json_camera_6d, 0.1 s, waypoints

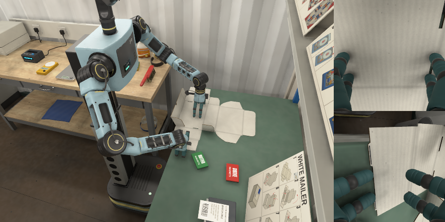R 90 182 1242, 20 26 94, 20 -95 22, 39, tips 18 -28 112, 19 28 112, -19 28 112, -19 -28 112. L 204 -15 1443, 6 74 67, 30 -66 69, 112, tips 19 66 131, 19 -66 131, -19 -66 131, -19 66 131. Base. Camera 1846, -6 -74 -67
{"right": {"position": [0.090, 0.182, 1.242], "rotation": [-0.960, -0.142, 0.241, 0.197, -0.955, 0.222], "gripper": 0.039, "thumb": [0.018, -0.028, 0.112], "index": [0.019, 0.028, 0.112], "middle": [-0.019, 0.028, 0.112], "ring": [-0.019, -0.028, 0.112]}, "left": {"position": [0.204, -0.015, 1.443], "rotation": [-0.951, -0.160, 0.266, 0.303, -0.655, 0.692], "gripper": 0.112, "thumb": [0.019, 0.066, 0.131], "index": [0.019, -0.066, 0.131], "middle": [-0.019, -0.066, 0.131], "ring": [-0.019, 0.066, 0.131]}, "base": [0.000, 0.000, 0.000]}

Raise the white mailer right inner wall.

{"right": {"position": [0.093, 0.168, 1.240], "rotation": [-0.961, -0.141, 0.239, 0.197, -0.953, 0.229], "gripper": 0.041, "thumb": [0.018, -0.029, 0.113], "index": [0.019, 0.029, 0.112], "middle": [-0.019, 0.029, 0.112], "ring": [-0.019, -0.029, 0.112]}, "left": {"position": [0.204, -0.008, 1.451], "rotation": [-0.949, -0.167, 0.266, 0.309, -0.654, 0.691], "gripper": 0.101, "thumb": [0.018, 0.060, 0.133], "index": [0.019, -0.064, 0.132], "middle": [-0.019, -0.062, 0.132], "ring": [-0.019, 0.060, 0.134]}, "base": [0.000, 0.000, 0.000]}
